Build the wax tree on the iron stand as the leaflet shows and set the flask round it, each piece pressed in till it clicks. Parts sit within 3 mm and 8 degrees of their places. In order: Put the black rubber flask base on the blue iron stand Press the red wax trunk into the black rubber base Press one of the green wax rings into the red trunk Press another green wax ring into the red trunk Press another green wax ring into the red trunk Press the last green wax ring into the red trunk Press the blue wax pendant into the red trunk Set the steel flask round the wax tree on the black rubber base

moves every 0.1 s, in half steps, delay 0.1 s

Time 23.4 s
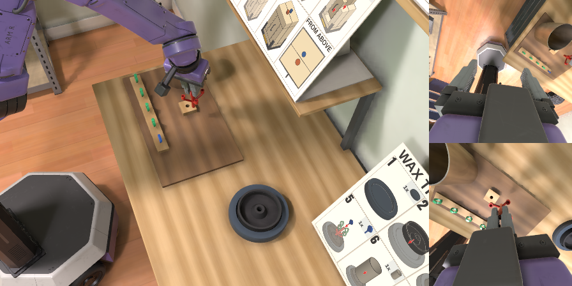C557 R489721432509598519592500460009e428608403 L429678495500600500571500429094e349628519

R572494372e535514435
R572498372e537520435
R572498372e539526436
R572498370e537530437
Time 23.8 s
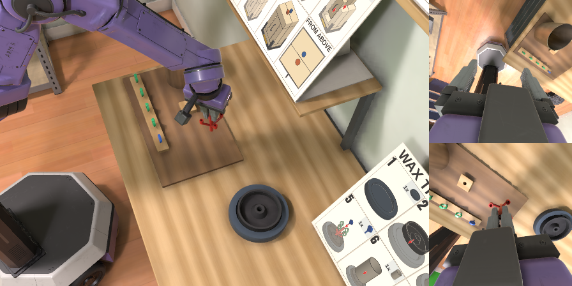C557 R501719412508598520592500460009e433609392 L429678494500600500571500429094e349628519

R572498370e538534439
R572500370e538540441
R572500370e540544440
R570502372e543550452
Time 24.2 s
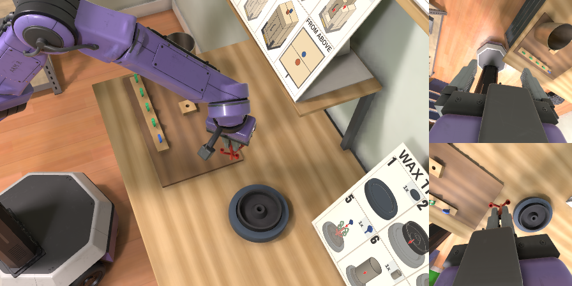C557 R513719390508598520592500460009e440615382 L429678494500600500571500429094e349628519

R566504379e543552464
R560506391e542556468
R547512414e534550470
R534516439e525542476
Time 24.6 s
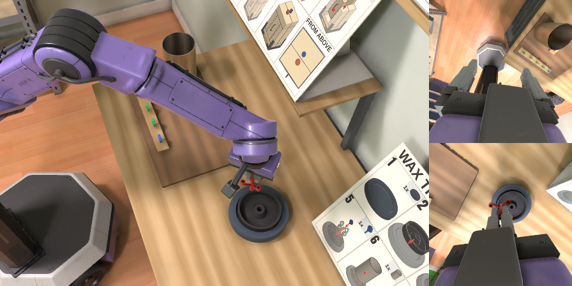C557 R524720370508598519592501460009e447624374 L429678494500600500571500429094e349628519

R519514467
hold
hold
hold
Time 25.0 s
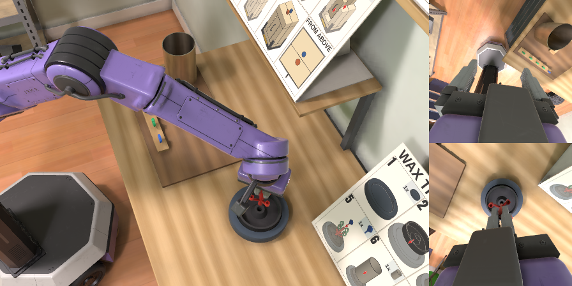C557 R527722364508598519592500460009e450629371 L429678494500600500571500429094e349628519

R498498500
hold
R500506500
R500516500
R500528500
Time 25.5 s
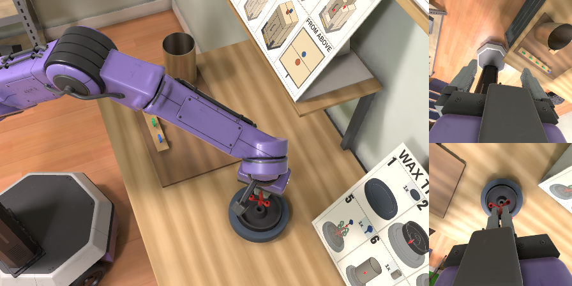C557 R527722364508598519592500460009e450629371 L429678494500600500571500429094e349628519

R500534500
R500534500
R500528500
R500522500
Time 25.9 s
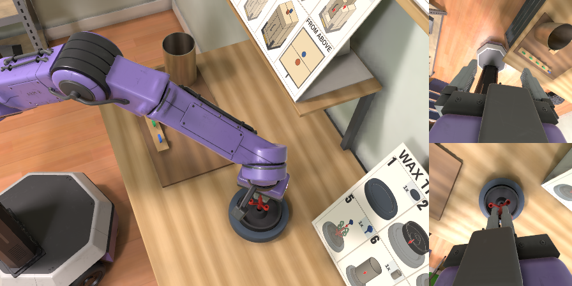C557 R527728364508598519592500460009e452631370 L429678494500600500571500429094e349628519

R500520500
R500520500
R500518500
R500514500
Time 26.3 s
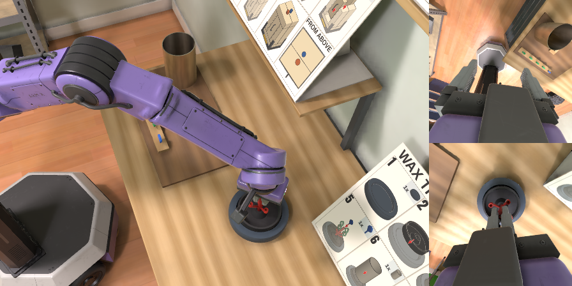C557 R527731364508598519592500460009e453633370 L429678494500600500571500429094e349628519

hold
hold
hold
R502502500
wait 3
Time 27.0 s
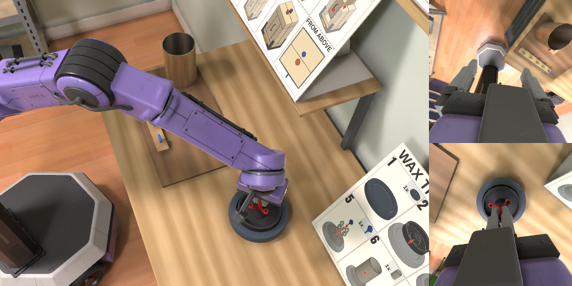C557 R528732364508598519592500460009e453634370 L429678494500600500571500429094e349628519

R500500500
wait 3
R500500500500500500515
hold
hold
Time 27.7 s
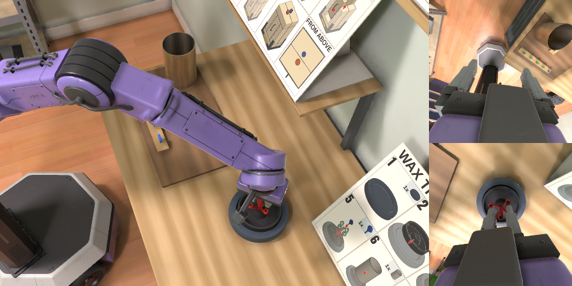C557 R528732364509598519592500460024e453634370 L429678494500600500571500429094e349628519

R500494500
R498484502
R497458505500496500500
R494426510500492500500
R476418530500486500500
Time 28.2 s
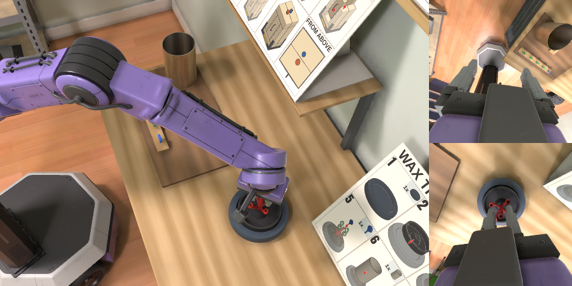C557 R528730364508598519592500460024e452633370 L429678494500600500571500429094e349628519

R451432558502480500500e458434534
R428462585502476502500e455432549
R418488602502474502503e459438564
R413508607502476502500e461446566
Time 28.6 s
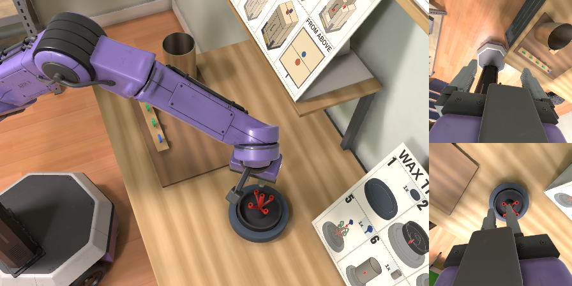C557 R521718372507598521595500470024e446623374 L429678494500600500571500429094e349628519

R411518609502476502495
R409520610502476502500
R409518610502476502500
R409518608502476502500
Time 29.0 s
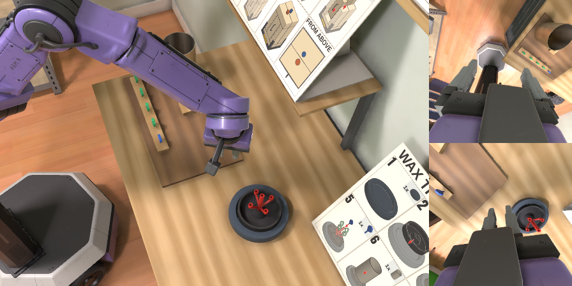C557 R507720390504597522599500483022e439614384 L429678494500600500571500429094e349628519

R411518607502478502500e465474538
R411518609502478502500
R411518609502478500500
R411518609502476500500
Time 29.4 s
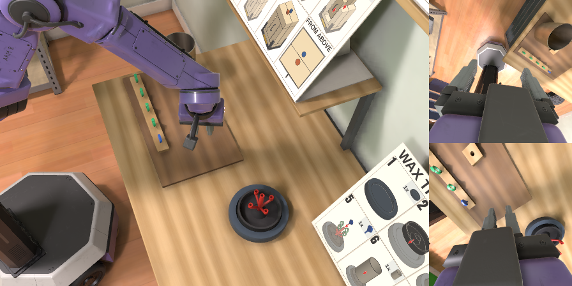C557 R492723408500597523600501496022e433610390 L429678494500600500571500429094e349628519

R411518607502476500500
R411518607502476502500
R411518607502478502500
R411518609502478502500e482496547
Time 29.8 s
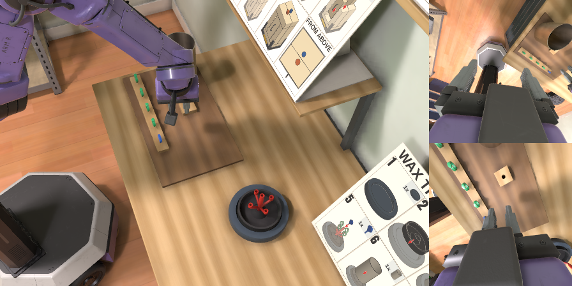C557 R478726426498597524600500510022e429607396 L429678494500600500571500429094e349628519

R411516609502478502500
R411516609502478502500
R411518609502478502500
R412520605502476500500
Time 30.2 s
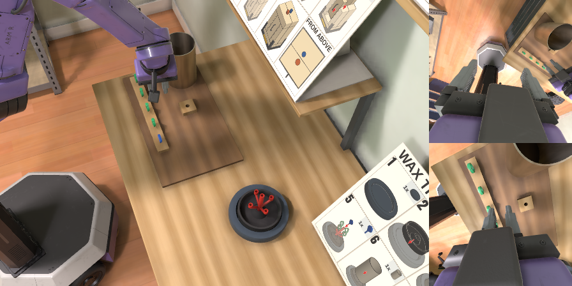C557 R463729444494597524598500522022e426607404 L429678494500600500571500429094e349628519

R417522600504476501500
R432524582504480501500
R454526559
R473522535
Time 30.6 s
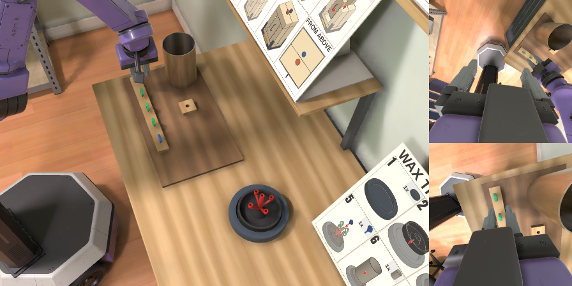C557 R449733460491597524594500535022e424609413 L429678494500600500571500429094e349628519

hold
hold
hold
R500502502
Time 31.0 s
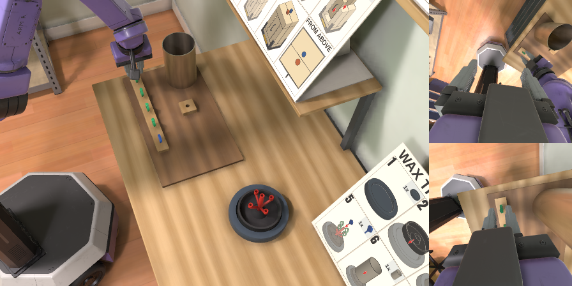C557 R446735464490597524593500537022e426610416 L429678494500600500571500429094e349628519

R500512502
R500522502e510512518
R500534502e519518520
R500540502e523522522
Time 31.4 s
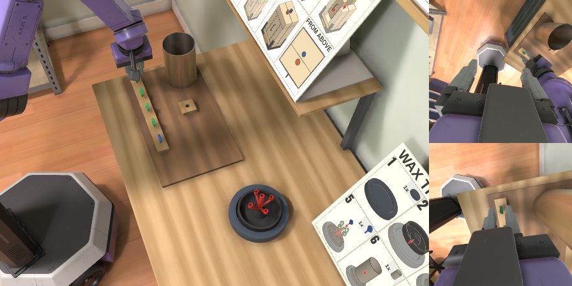C557 R445737465490596525593500537022e427611417 L429678494500600500571500429094e349628519

R500538502e528524514
R500532500e525520511
R500520500e515514505
Re509506502
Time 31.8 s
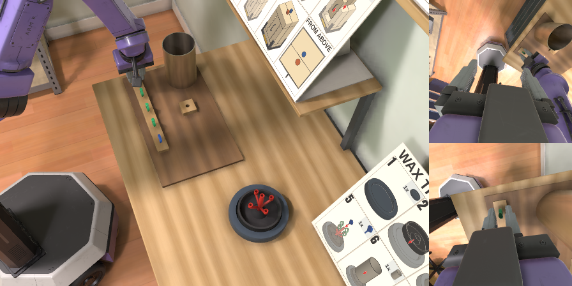C557 R446743465490596524593500537022e431615420 L429678494500600500571500429094e349628519

hold
R500500500500500498478
hold
hold
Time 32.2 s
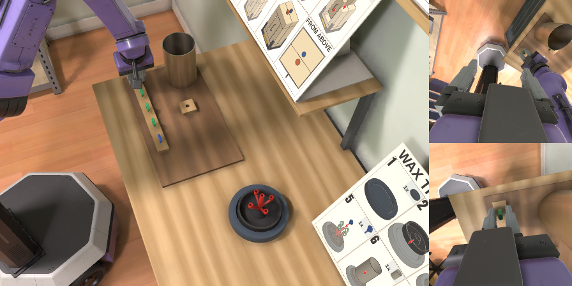C557 R446744465490596525593500536011e432616420 L429678494500600500571500429094e349628519

hold
R500498500
R500486500
R502470498
R512446489
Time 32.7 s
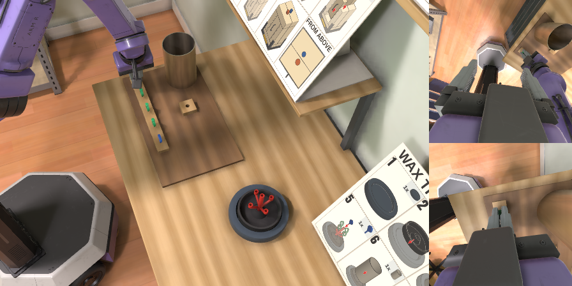C557 R446744465491597524593500537007e431616420 L429678494500600500571500429094e349628519

R527430476
R553430452
R577440430
R594458416
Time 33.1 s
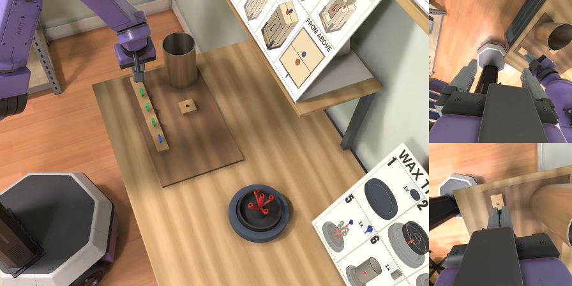C557 R450734462491597525593499536007e426610414 L429678495500600500571500429094e349628519

R605472408
R606482403e532508448
R605486401498500500500e534512452
R603486398e535514454
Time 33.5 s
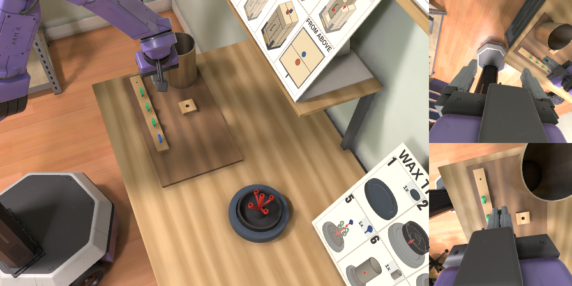C557 R466728447490596525593500537007e430609403 L429678494500600500571500429094e349628519

R602486396e534516452
R599488392e534520452
R597488391e534522450
R592488388e534524450
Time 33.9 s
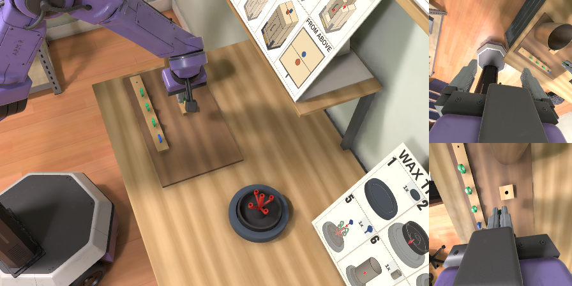C557 R483726431490596525593500537007e435611395 L429678494500600500571500429094e349628519

R590488386e534526450
R587488385e533530452
R585486383
R580486380
